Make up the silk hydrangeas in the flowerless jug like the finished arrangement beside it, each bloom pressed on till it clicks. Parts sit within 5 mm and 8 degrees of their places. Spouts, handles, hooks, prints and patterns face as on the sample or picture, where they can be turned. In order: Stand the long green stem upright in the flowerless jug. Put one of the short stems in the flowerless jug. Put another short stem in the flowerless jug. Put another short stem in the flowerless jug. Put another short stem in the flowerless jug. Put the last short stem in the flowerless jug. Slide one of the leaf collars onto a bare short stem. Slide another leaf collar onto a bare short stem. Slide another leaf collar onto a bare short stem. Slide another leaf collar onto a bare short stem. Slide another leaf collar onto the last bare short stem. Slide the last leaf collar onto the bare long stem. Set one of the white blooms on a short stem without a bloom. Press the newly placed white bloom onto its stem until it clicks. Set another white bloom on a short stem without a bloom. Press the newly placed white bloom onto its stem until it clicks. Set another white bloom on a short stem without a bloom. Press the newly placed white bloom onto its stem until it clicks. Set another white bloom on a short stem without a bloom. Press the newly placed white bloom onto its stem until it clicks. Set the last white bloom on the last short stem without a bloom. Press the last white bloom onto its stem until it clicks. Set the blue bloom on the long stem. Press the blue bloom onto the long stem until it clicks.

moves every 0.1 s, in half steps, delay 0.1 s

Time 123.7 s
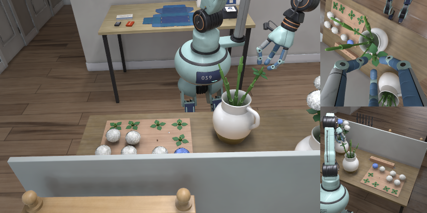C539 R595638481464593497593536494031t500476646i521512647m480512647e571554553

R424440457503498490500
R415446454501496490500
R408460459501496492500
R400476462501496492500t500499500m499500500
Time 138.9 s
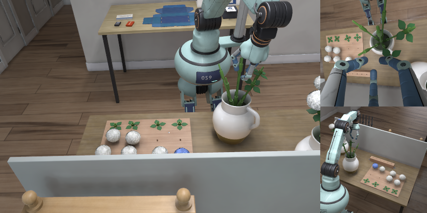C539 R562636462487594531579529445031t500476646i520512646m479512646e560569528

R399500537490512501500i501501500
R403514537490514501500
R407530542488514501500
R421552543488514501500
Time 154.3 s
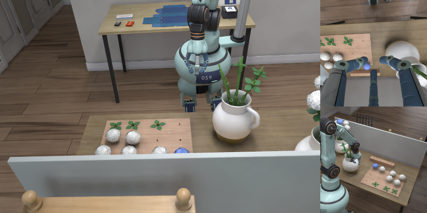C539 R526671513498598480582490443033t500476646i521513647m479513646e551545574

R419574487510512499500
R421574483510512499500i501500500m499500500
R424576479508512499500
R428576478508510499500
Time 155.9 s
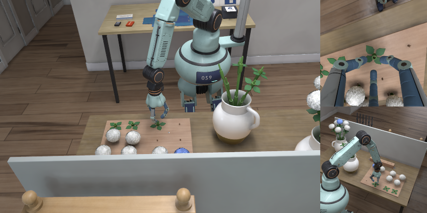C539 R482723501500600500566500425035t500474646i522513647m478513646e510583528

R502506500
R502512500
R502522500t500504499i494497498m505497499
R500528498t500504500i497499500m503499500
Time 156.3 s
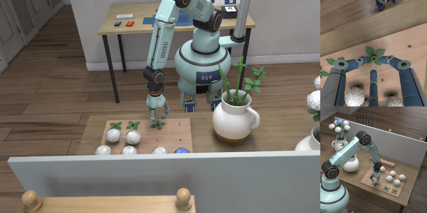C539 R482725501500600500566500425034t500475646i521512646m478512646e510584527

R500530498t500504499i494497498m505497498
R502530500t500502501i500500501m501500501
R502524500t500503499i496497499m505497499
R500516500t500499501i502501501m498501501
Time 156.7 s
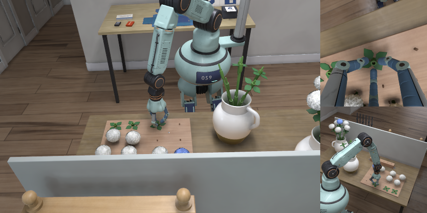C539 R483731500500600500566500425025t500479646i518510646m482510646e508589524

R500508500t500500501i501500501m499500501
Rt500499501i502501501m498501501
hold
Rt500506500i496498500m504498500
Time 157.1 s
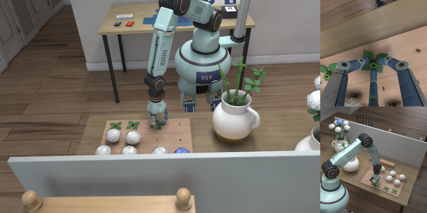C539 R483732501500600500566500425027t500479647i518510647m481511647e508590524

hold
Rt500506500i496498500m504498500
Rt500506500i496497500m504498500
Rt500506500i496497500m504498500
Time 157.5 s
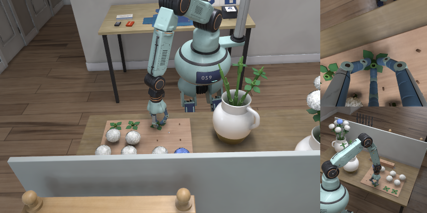C539 R483732500500600500566500425016t500485647i514508647m486508647e508590524

Ri496497500m504497500
Rt500502499i499500499m501499499
Rt500507496i492495495m508495495
Rt500513492i484491490m516491490
Rt500518490i480488487m520488487
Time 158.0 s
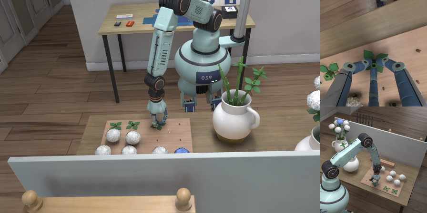C539 R483732501500600500566500425011t500488647i512507646m487507646e508590524

Rt500517491
Rt500516491
Ri482491488
hold
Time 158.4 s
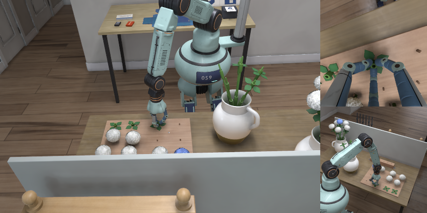C539 R483732501500600500566500425009t500489646i511506646m488507646e508590524

hold
R500494498
R500488498
R500478500
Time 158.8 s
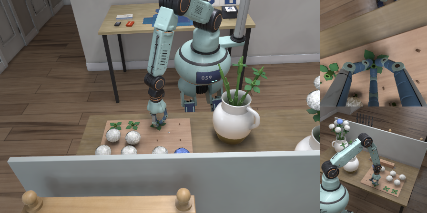C539 R483731501500600500566500425009t500489646i511506645m488507646e508589524

R500470500
R500468500
R500468500
R500474500
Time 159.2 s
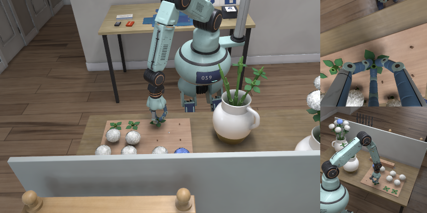C539 R483725500500600500566500425009t500489646i511506645m487507646e510584527

R500484500
R500494500
R500498500
hold
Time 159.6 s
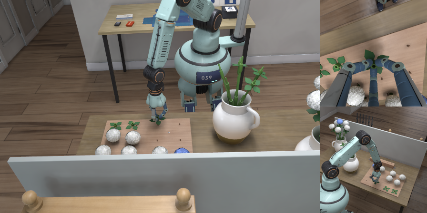C539 R483722500500600500566500425009t500489646i511506645m487507646e511582528

hold
R506490497502498498500
R513478489
R526458481502494496500
R541440474505492494500
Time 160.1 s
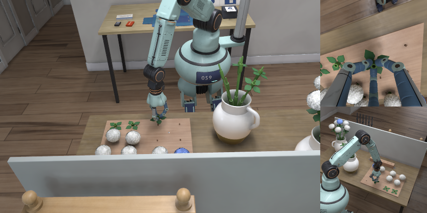C539 R485719499501600501567500425009t500489646i511506645m487507646e514579529

R550424467505490493500i483491490m520488487
R554418464505488493500
R554418464505488493500
R554418464507488491500
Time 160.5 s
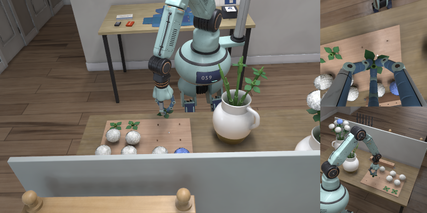C539 R496702492505600504573499431009t500489646i511506646m487507646e524570533

R552418464507488491500
R555416462505488491500
R554416464505490491500
R554416464505490491500
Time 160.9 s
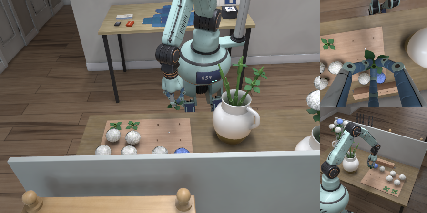C539 R508684485511599509578497438009t500489646i511506646m487507646e532564536

R554418464505488491500
R554418464505488491500
R554418464503488490500
R554418464503488490500
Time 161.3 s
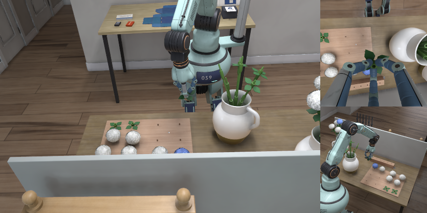C539 R520666477516598514583495445009t500489646i511506646m487507646e538561539

R554418464505490491500
R555420462505490491500
R559428458503488488500
R567436455503488488500
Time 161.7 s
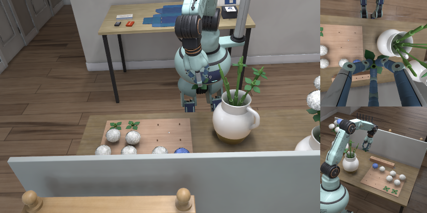C539 R533647469521596519587491452009t500489646i511506646m487507646e542562537

R567450455503490490500
R565464459503492490500
R545490475
R525508491500498496500t499515492m521488486
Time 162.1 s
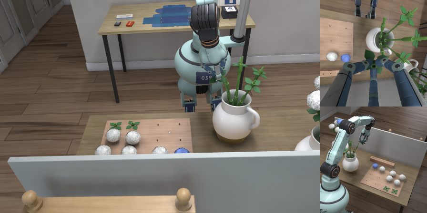C539 R547638461525594523590486458009t500489646i511506646m487507646e545566531

R510510499
hold
hold
hold
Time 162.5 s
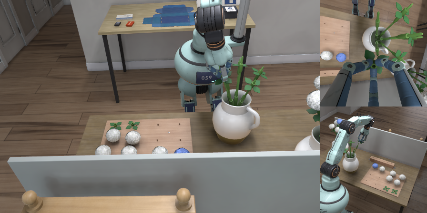C539 R549639460526594523590485458009t500489646i511506646m488507646e545566531

R500500502
R502502504
R504502504
R505502507
R505502509
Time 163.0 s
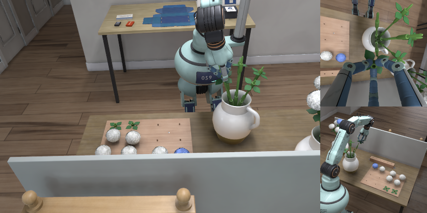C539 R550639461526594523590485458009t500489646i511506646m488507646e546566531

R505504511
R505504509
R507502509
R507502509500498500500
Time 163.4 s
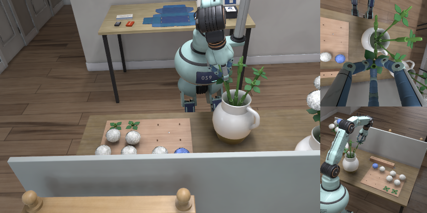C539 R551640463526594523590485458009t500489646i511506646m488507646e546564533

R505504509
R503506506
R504508504t499515492
R504510502t499515492
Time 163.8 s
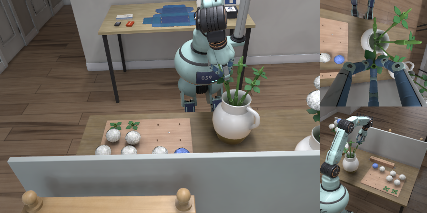C539 R552641465526594523590485459009t500489646i511506646m488507646e547563534

R504510502t499515492
R504510502t499515492
R504510502t499515492
R504512502t499515492
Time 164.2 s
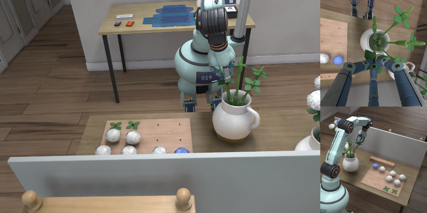C539 R553644465526594523590485459009t500489646i511506646m488507646e547563534

R502512502t499515492
R502510502t499515492
R504510502t499515492
R504510502t498515492
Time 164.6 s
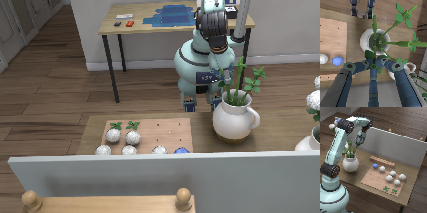C539 R553646466526594523590485459009t500489646i511506646m488507646e547563534

R504510502t498515492
R504510502t498515492
R504510504t498515492
R504510504t498515492
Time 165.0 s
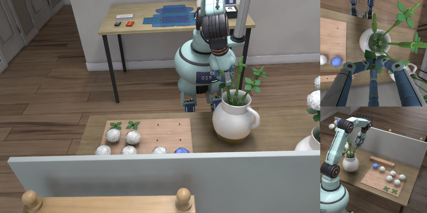C539 R554648467526594523590485459009t500489646i511506646m488507646e548563534

R504510502t498515492
R502508500t498515492
R500500500t498515492i483491490
Rt498515492
Rt498515492
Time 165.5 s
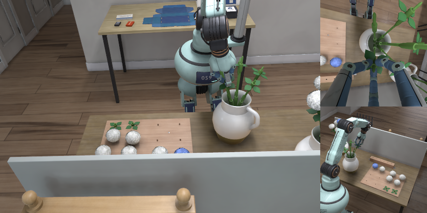C539 R554649467526594523590485459009t500489646i511506646m488507646e548563534

Rt498515492
Rt498515492
Rt498515492
Rt498513493i484492491m519489488
Rt499506497i493496496m509495495
R498502498t500499500i501500500m499500500
Rt500497500i502501500m498501500
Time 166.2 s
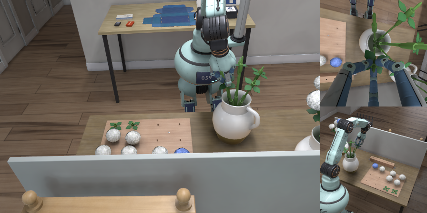C539 R554649467526594523590485459011t500488646i512507646m487507646e548563534

R498500498t500496500i504502500m496502500
Rt500489500i508505500m492505500
Ri510506500
Rt500493500i506503500m496502500
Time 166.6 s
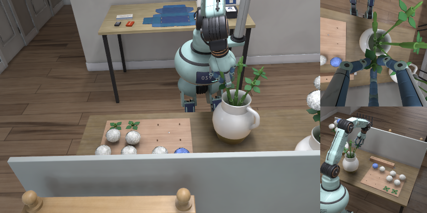C539 R554649466526594523590485459027t500479647i518510646m481511646e548564534

R500498500
Ri499500500
R498498500
hold
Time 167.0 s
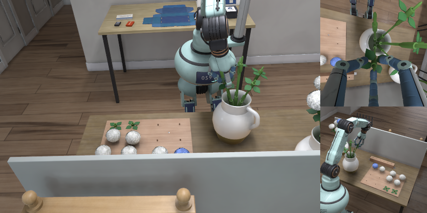C539 R554649466526594523590485459031t500477646i520512646m479512646e548563534

hold
hold
R498488498
R493474493
R487460490
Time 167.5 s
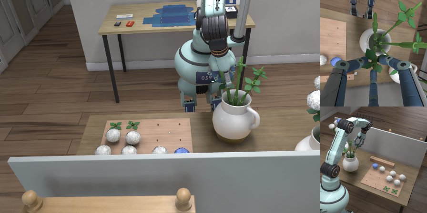C539 R553647466526594523590485459031t500477646i520512646m479512646e547563534

R477454489
R455482503498502502500
R433522519495504506500i501500500
R422546527495502507500
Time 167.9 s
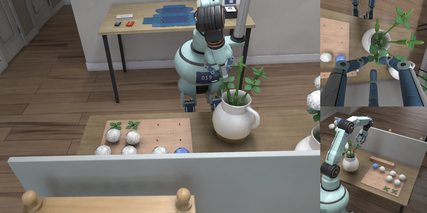C539 R546642465525594522590485459031t500477646i520512646m479512646e544562536

R418556531495502507500
R420562533497502508500
R420562533497502508500t500499500m500501500
R422560531495504507500
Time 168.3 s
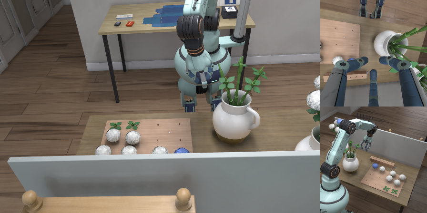C539 R528655472521596518590488457031t500477646i521512646m479512646e539562537

R422560531495504507500
R422560533495502507500
R420562533495502509500t500499500m499500500
R418562533495504509500
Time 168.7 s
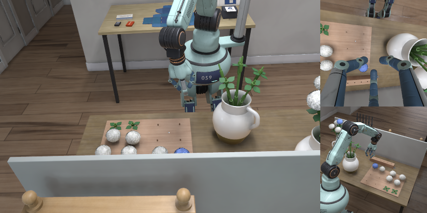C539 R511668479517598514589491455032t500476646i521512646m479512646e532563537

R422560531495504507500
R422562531495502507500
R420562533495502507500i501501500
R420562533495504507500
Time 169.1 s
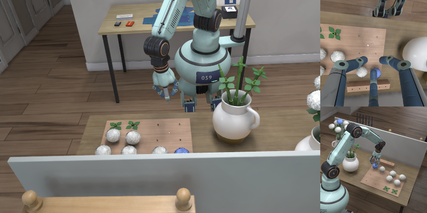C539 R493682486512599510588494454033t500475646i521512646m479512646e523568536

R422560531495504509500
R422562531495502509500
R422560531495502507500t500499500m499501500
R420560531495504507500
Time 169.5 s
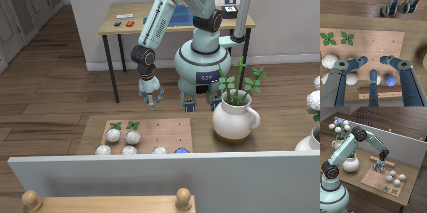C539 R476695492507600506587497452034t500475646i522513646m479512646e512574535

R420562533495504507500
R422562533495502507500
R424562530495502507500
R441564525495502507500
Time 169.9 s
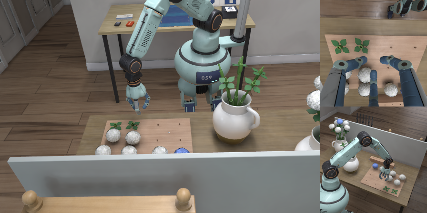C539 R458709499503600502586499450036t500474646i522513646m478513646e500584535

R458564517495502506500
R479552510
R494534503
R500516500
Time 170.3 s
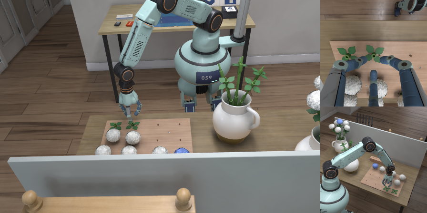C539 R450721502500600500586500449036t500474646i522513646m478513646e494592534

hold
hold
hold
R502506498
R502514498i501500500
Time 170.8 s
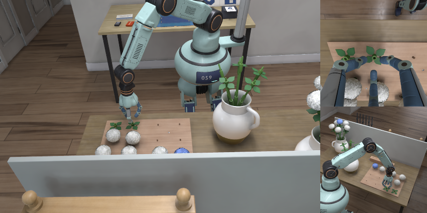C539 R450723502500600500586500449036t500474646i522513646m478513646e494592533

R502522498t500504499i495497499m505497498
R500526498t500504500i497498500m503498500
R500530498t500504498i495497498m505497498
R500530498t500502501i499500501m501499501
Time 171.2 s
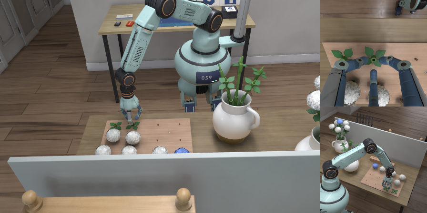C539 R450728502500600500586500449029t500477646i519511646m481511646e493596532

R500524500t500503499i496498499m504498499
R502518500t500500501i501500501m500500501
R500508500t500505499i494496498m506496498
Rt500499501i502501501m498501501
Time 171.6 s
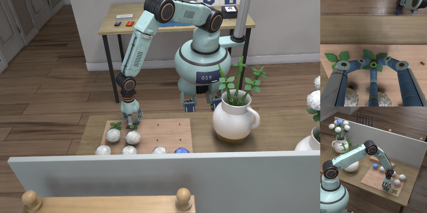C539 R450732502500600500586500449024t500479646i517510645m483510646e492599531

Rt500503501i498499501m502499501
Rt500503501i499499502m501499502
Rm503498501
Rt500505500i496498500m504498500
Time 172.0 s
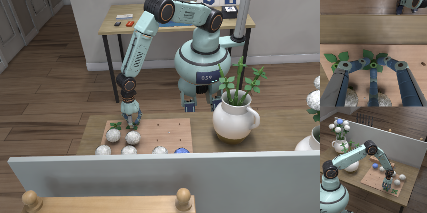C539 R450732502500600500586500449019t500483647i515509647m485509647e492599531

Rt500505500i495497500m505497500
Rt500505500i495497500m505497500
Rt500503498i496498498m503498498
Rt500509495i489494493m511494493
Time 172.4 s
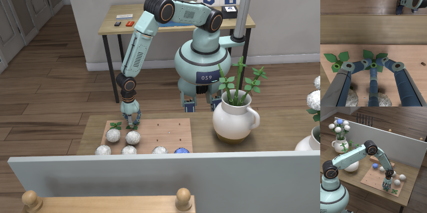C539 R450732502500600500586500449012t500486648i513507648m488507648e492599531

Rt500514491i482490487m518490487
Rt500516491i480489486m520489486
Ri481489487m518489487
Ri482488488m518488488
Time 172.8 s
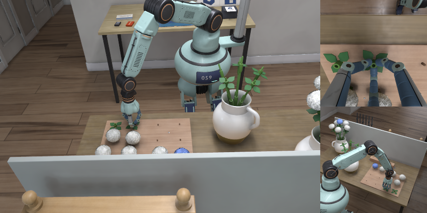C539 R450732502500600500586500449009t500488646i511507646m490507646e492599531

hold
Rt500510495i488491493m512492493
hold
R500494500i488491492
R500488500
R500478500
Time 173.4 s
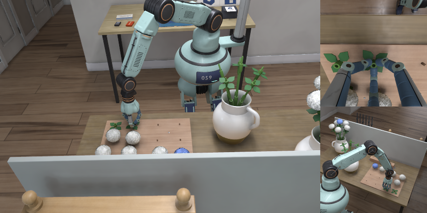C539 R450732502500600500586500449010t500487646i511507646m489507646e492598531

R500470500
R500466500
R500468500
R500476500m512491493
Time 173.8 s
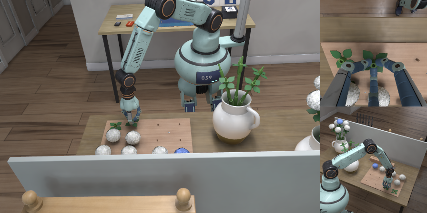C539 R450725502500600500586500449010t500487646i511507646m489507646e494593533

R500484500
R500492500
hold
hold
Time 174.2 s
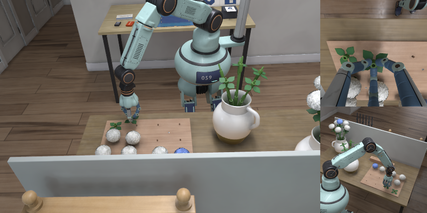C539 R450722502500600500586500449010t500487646i511507646m489507646e494592533

R510492499500506498500
R522480499500510498500
R541462497498518496500i489490492m512491492
R557446494497528494500
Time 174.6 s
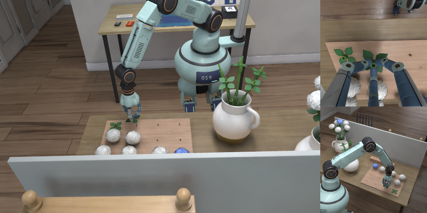C539 R454719501501600500583499444010t500487646i511507646m489506646e498587534

R569436494497532494500t500512494i488490492m513490491
R573432494497534492500t500514493i486490490m514490490
R575430494497536490500t500515492i484489489m516489489
R575430494499536490500t500516491i483488488m517488488
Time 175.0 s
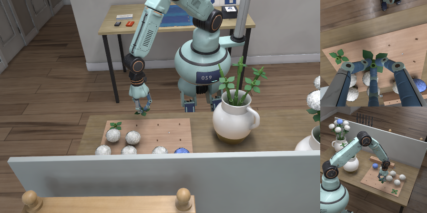C539 R469705500506600496566493425010t500487646i511506646m489506646e509574538

R577428495499536490500m516488489
R577428493499536488500
R575430494499536488500
R575430492499536488500
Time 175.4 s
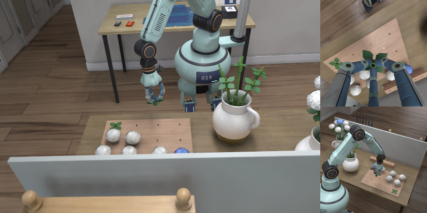C539 R486690499511599493543489410010t500487646i511506646m489506645e522562545

R575430494499534488500
R575430494501534488500
R575430494502534486500
R577430493502536486500
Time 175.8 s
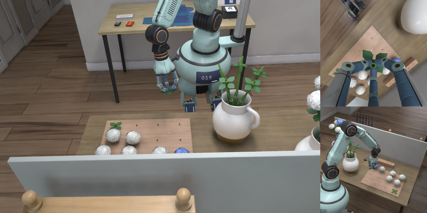C539 R503674498517598489517487402010t500487646i511506646m489506645e534553555

R575430492504534486500
R577428493504534486500
R575430492504534486500
R573430492504534486500
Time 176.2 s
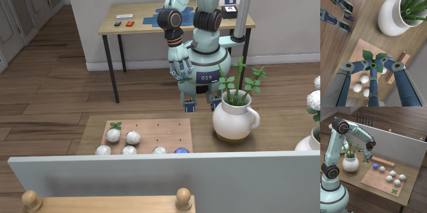C539 R520659497522596486489488401010t500487646i511506646m489506645e545547566

R573430492504534486500
R575430494504534484500
R573434494506532485500
R565444493506528487500
